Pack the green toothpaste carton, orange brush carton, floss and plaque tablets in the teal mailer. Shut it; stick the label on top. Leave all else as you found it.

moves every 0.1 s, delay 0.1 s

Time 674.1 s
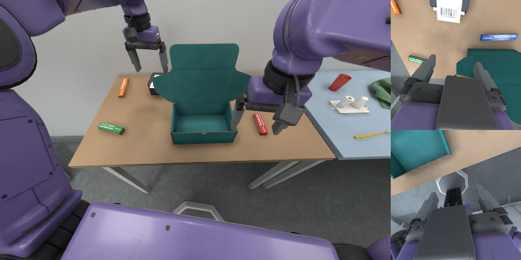C555 R538568297500600500599500484094e606521249 L462567366500600500599500484094e442511284

hold
R500498500 L500498500
R500494500e500494500 L500494500e500494500
R500488500e500488500 L500488500e500488500
R500481500e500481500 L500481500e500480500
R500475499e500476500 L500475499e500476500
R500469499e499472499 L500469500e500474500
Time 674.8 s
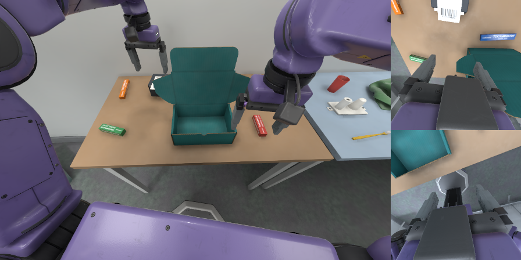C555 R538567298500600500599500484094e606520249 L462566366500600500599500484094e442510284

R500468500e499471499 L500468500e500473500
R500469500e499471499 L500469500e500473500
R500471500e499472499 L500471500e500473500
R500474500e500473500 L500474500e500473500
R500474500e500473500 L500474500e500473500
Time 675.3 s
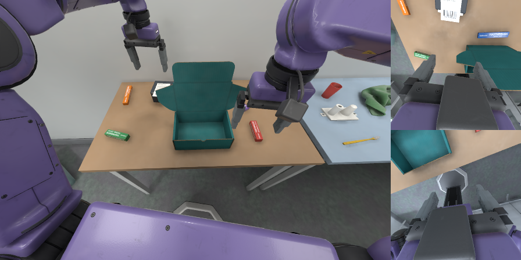C555 R538566297500600500599500484094e605519248 L462565366500600500599500484094e442510284

R500473500e500473500 L500473500e500473500
R500472500e500473500 L500472500e500473500
R500473500e500473500 L500474500e500473500
R500474500e500473500 L500474500e500473500
R500474500e500473500 L500474500e500473500
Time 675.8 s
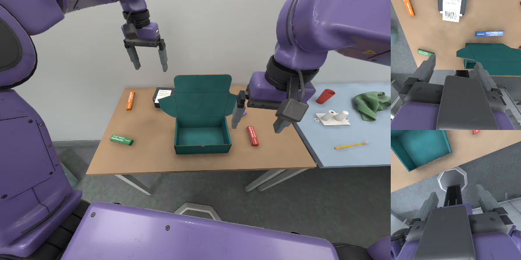C555 R538566297500600500599500484094e605519248 L462565366500600500599500484094e442510284

R500473500e500473500 L500473500e500473500
R500473500e500473500 L500472499e500473500
R500473500e500474500 L500473499e500473500
R500474500e500474500 L500474500e500473500
R500474500e500474501 L500474500e500473500
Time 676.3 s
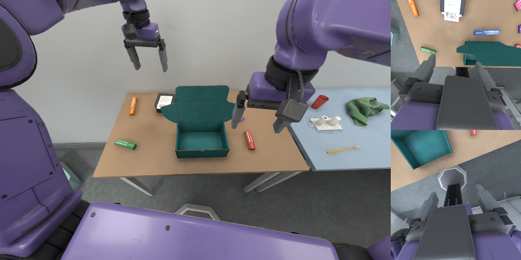C555 R538566297500600500599500484094e605519248 L462565366500600500599500484094e442510284

R500476500e501474501 L500476500e500473500
R500481500e502477502 L500481500e500474500
R500488499e502484501 L500488500e500482500
hold
hold
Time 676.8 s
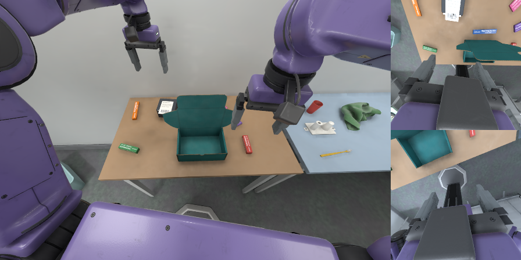C555 R538568297500600500599500484094e606521249 L462567366500600500599500484094e442511284

hold
hold
L497500500500501500500
R500499500 L490505500499503501500
L480512500498506503500e489502503
L467522500497510505500e482503505
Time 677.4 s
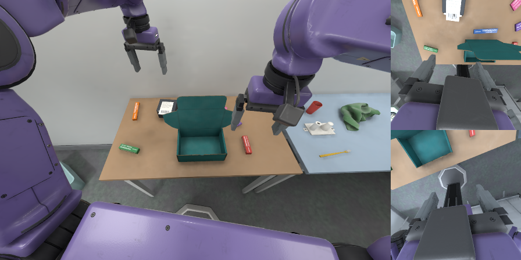C555 R538568297500600500599500484094e606521249 L459568366499600499598501481094e440511285

L455531500496515507500e474505506
L444540497495521508500e467508507
L436548494493526509500e461511508
L431555491491532510500e456515508
L428562487489537510500e450519508
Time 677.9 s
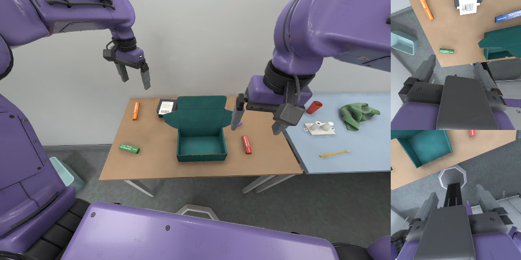C555 R538568297500600500599500484094e606521249 L436585365486599494587509451094e427515288

L428568483488542508500e444524505
L431573478488546505500e439530501
L439576473488546501500e436535495
L450575470490544497500e435540489
L462572467492539493500e437544484
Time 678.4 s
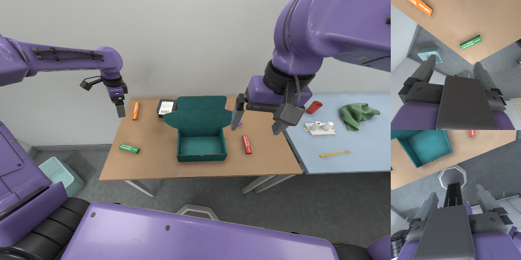C555 R538568297500600500599500484094e606521249 L408616357475596490540501409094e401527289

L475568467494534490500e441547479
L486563467496530488500e448549476
L496558469498527488500e455550475
L504552472500525488500e462549474
L510546475502522489500e469546474
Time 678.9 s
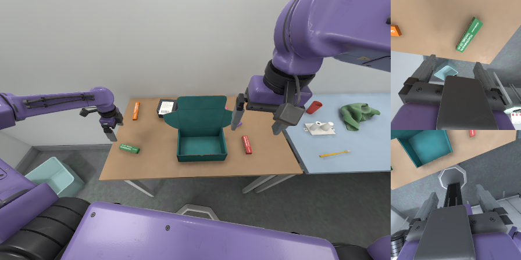C555 R538568297500600500599500484094e606521249 L402644343488599494492493401094e380548280

L514539479503519490500e475543475
L515531483503517491500e481537478
L515523487503514492500e486531481
R500500500 L512517490503510494500
L508511493502506496500
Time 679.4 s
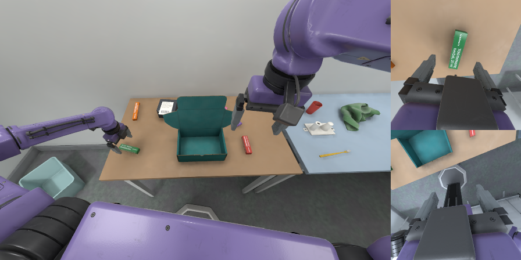C555 R538568297500600500599500484094e606521249 L407656336499600499470499405094e371563271

L505505497
L502502499
hold
hold
L500512501500499500460
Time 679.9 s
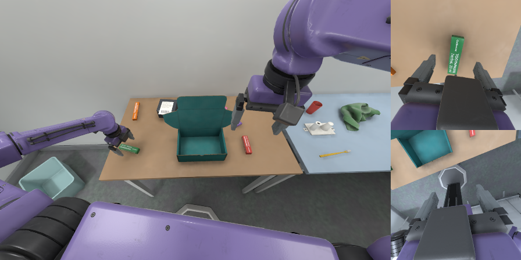C555 R538568297500600500599500484094e606521249 L408657336500600500469500405094e371564270

L500524502500498500460
L501531502500498500460
L501527502500498500487
L501518501
hold
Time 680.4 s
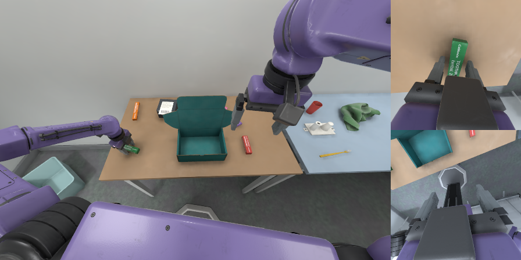C555 R538568297500600500599500484094e606521249 L408667336500600499471499404052e374562278

hold
L500500500501500500474
hold
hold
hold
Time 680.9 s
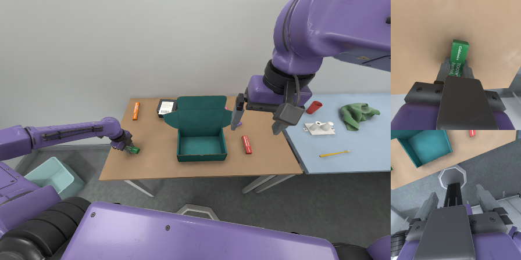C555 R538568297500600500599500484094e606521249 L408667336500600500471500404029e375562278

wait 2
L501493500
L504484500
L513470501500499500500e496495490
L525460501500497500500e499489494
L542458501500496500500e509478509
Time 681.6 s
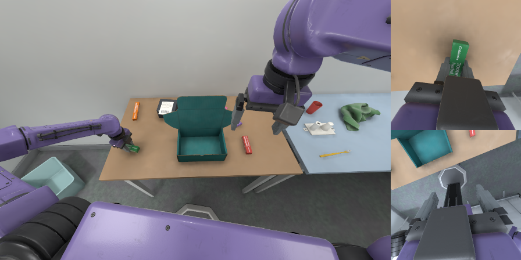C555 R538568297500600500599500484094e606521249 L412659337500600500473501404029e374561276

L556464501499495500500e520468524
L567473499499494500500e530464535
L572479496499493500500e536466539
L574482491500493500500e540468537
L575483486500493500500e543471535
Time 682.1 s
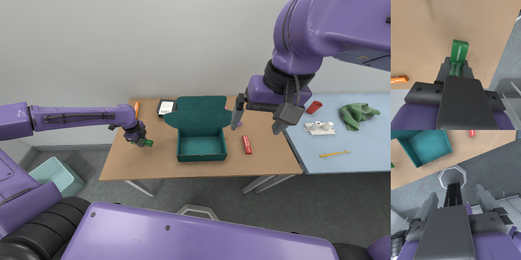C555 R538568297500600500599500484094e606521249 L438647335499600500481500402029e385547288

L575483485500493499500
L575483487500493499500
L575483494500493499500
L575484502500492499500e559485528
L575487512500492499500e560494527
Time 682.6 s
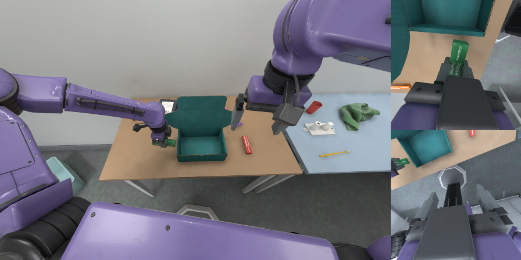C555 R538568297500600500599500484094e606521249 L469640331499600500492500400029e408536301

L573494519500493499500
L566511521500494499500
L557530520500495499500
L539548514500496498500
L522558509e531537520
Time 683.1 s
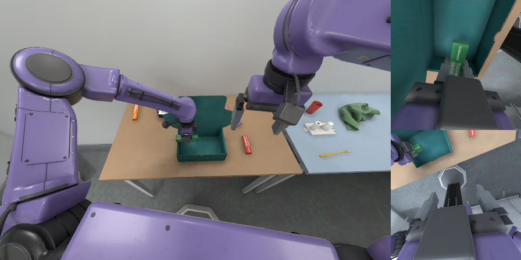C555 R538567297500600500599500484094e605521249 L494646337499600500500500400029e433541311

L509557504e519536516
L502549502e513532512
L500536501
L499524501
L500512501
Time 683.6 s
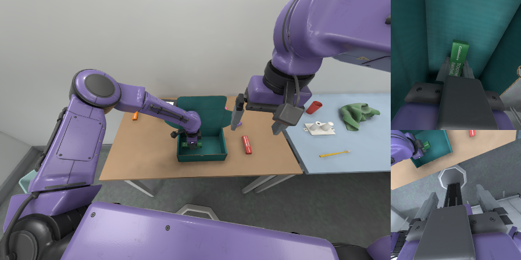C555 R538568297500600500599500484094e606521249 L497666338500600500501500400029e440553315

L500505500500500500507
hold
hold
hold
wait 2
R501506503500497500495 L500492501
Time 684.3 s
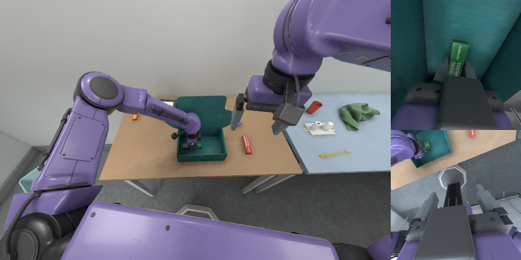C555 R538568297500600500599500484094e606521249 L497666338500600500501500400036e440554316

R502514508500494500485 L499481500
R503528516500487500500 L497463499
R505538523500482500496e507522525 L492449497e479467488
R505543526500480500500e508526528 L480443492e467463482
R505542525500481500500 L466446487e456464477
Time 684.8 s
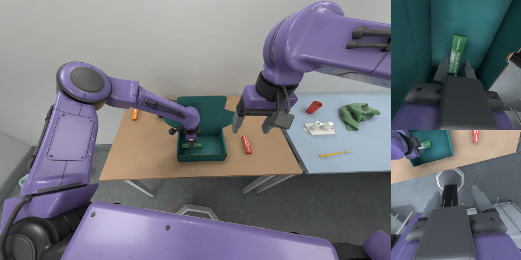C555 R539581305500600500600500505075e608527256 L493649337500600500501500400036e433544312

R504533519501485500500 L451458482e447469473
R502522513501490500500 L440470480e442477470
R501511507 L433481482e439487468
R500505503 L430488488e438496467
R500501501500499500500 L430495499e442506468
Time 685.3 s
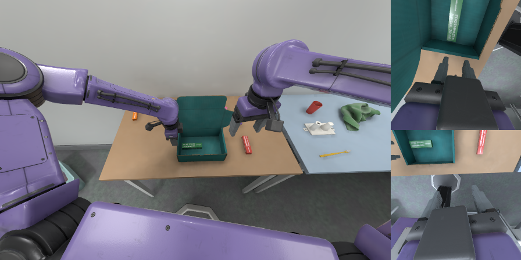C555 R541588310500600500599500516075e609533261 L470638332501600501501500400036e409535300

L431499510e448513471
R500500500 L434505522e458518477
L437508530e467521484
L442511534e477521491
L449511533e484518495
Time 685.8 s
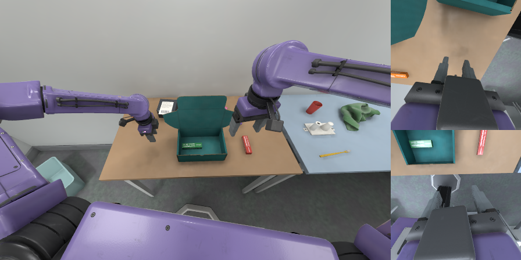C555 R541588310500600500599500517075e610533261 L442640343501600500501500400036e391542291

L461509526e490514498
L473506518
L485503510
hold
hold
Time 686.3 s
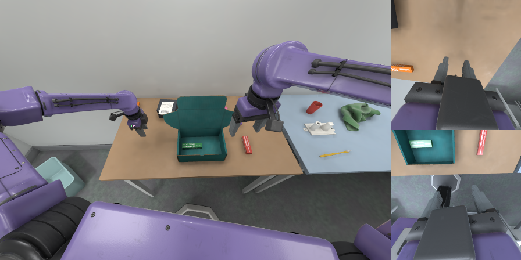C555 R541588310500600500599500517075e609533262 L433642349500600500501500400036e388546291

hold
hold
B504500501
B516500503
L500501501 B532500505
B545500507
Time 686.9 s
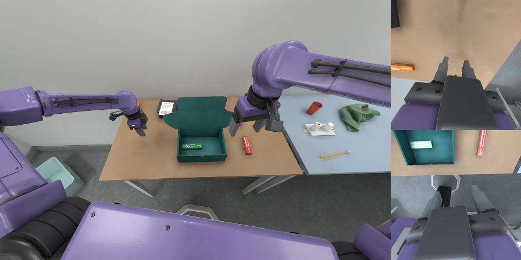C554 R541588310500600501599500517075e610533264 L433641350500600501501501400036e389546293

B552500509
B552501509
B545500508
B533500505
B517500503
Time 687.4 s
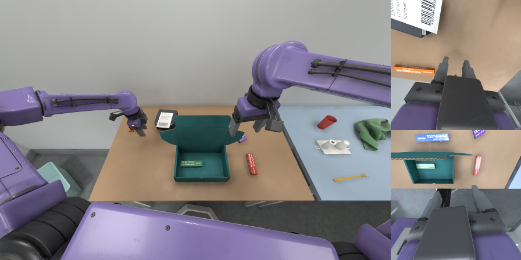C555 R541589309500600499599500517075e610533261 L433643348500600499501499400036e389546290

hold
hold
hold
hold
hold
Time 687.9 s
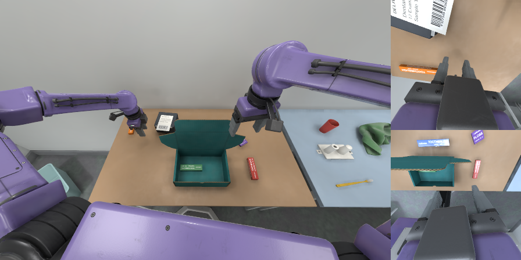C554 R541588310500600500599500517075e610533262 L433642349500600500501500400036e389546292

hold
hold
hold
R506504504500499500500
R513511511500497500500
